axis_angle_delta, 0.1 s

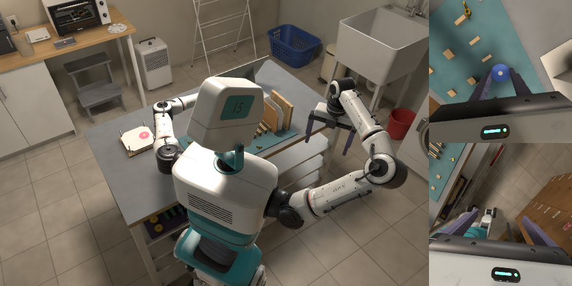R 360 -254 1239, 0 0 -100, 0 -100 0, 128. L 557 323 889, 0 0 -100, 81 58 0, 53. Base. Camera -565 -338 2132, 60 37 -72, 49 -87 -4

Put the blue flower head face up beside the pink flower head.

left position: -0.1 0.2 2.6; rotation: -0.02 -0.04 1.00 0.5; gripper: 4.9
base: 0.0 0.0 0.0
